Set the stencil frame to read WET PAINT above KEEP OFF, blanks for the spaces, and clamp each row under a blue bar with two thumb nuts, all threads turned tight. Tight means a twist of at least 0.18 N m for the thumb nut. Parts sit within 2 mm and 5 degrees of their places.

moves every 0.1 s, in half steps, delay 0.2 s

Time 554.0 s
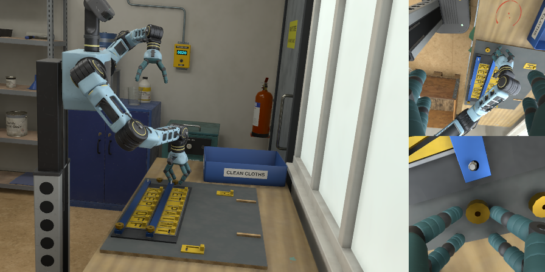C513 R478652692503600508406500534028t519477630i519521630m481521630r481478630e437588622 L440549738503594466600500509112t519566631i519434631m481434631r481566631e394511817

Rt500504500i500496500m500496500r500503500
R500500498t500505500m500496500r500504500
Rt500505500i500495500m500496500r500504500
Rt500502500i500498500m500496500r500504500
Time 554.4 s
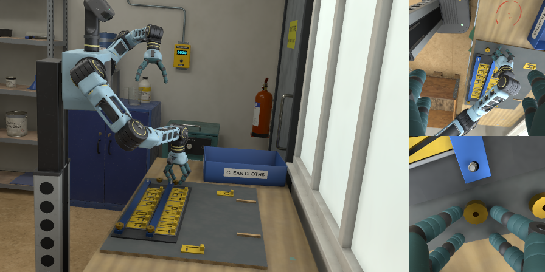C513 R478652692503600508406500534029t519477631i519523631m481522631r481477631e437588622 L440549738503594466600500509112t519566631i519434631m481434631r481566631e394511817

Rt500499500i500501500m500496500r500504500
Rt500505499i500492498m500495499r500505499
Rt500514495i500479492m500483493r500517493
Rt500521491i500469485m500473486r500527486
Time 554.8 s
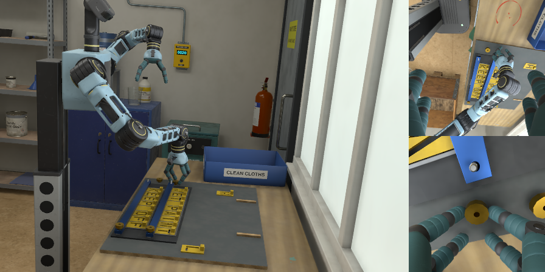C513 R478652691503600508406500534024t519480631i519520631m481517631r481482631e437588622 L440549738503594466600500509112t519566631i519434631m481434631r481566631e394511817

R496494499500498502500i500471486m500479489r500521489
R478468494500484502500t500516493i500474488m500489494r500511494
R457440489500466500500t500514495i500476489m500491495r500508496
R420432480500438500500t500513495i500478490m500493496r500507496
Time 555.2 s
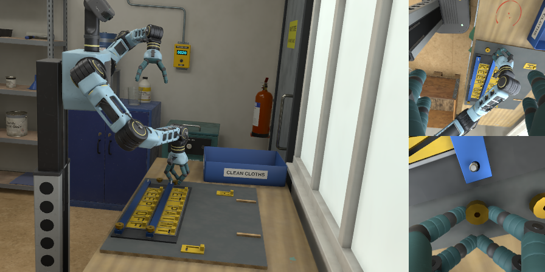C513 R478652692503600508406500534019t519483630i519518631m481505626r481494626e437588622 L440549738503594466600500509112t519566631i519434631m481434631r481566631e394511817

R385440471500412500500t500512496r500507497
R362460466500394500500i500479491m500494497r500506497
R356478466500388500500t500512496
R377492471500404502500i500480491m500495497
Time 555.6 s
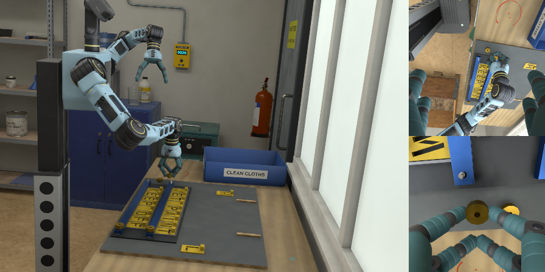C513 R468643689501600509400501507019t519483630i519518631m481506627r481494627e436585614 L440549738503594466600500509112t519566631i519434631m481434631r481566631e394511817

R405498477498426502500t500511496i500480492r500505498
R442500486498454502500
hold
hold
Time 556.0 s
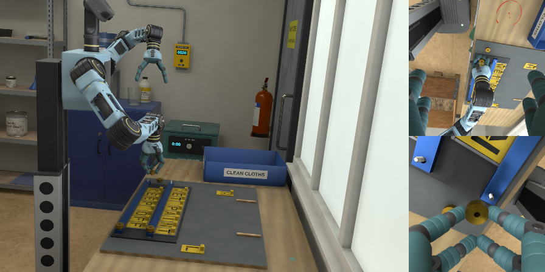C513 R448640684498600508411502454019t519482630i519518631m481506627r481494627e433583605 L440548737503594466600500509112t519566631i519434631m481434631r481566631e394511817

hold
hold
hold
hold
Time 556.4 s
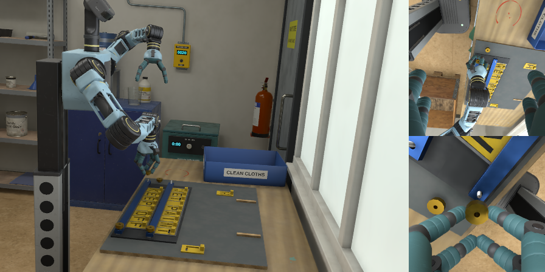C513 R445640683496600507416501445019t519482630i519518631m481506626r481494627e433582604 L440549738503594466600500509112t519566631i519434631m481434631r481566631e394511817

Re508490498
hold
hold
hold
hold
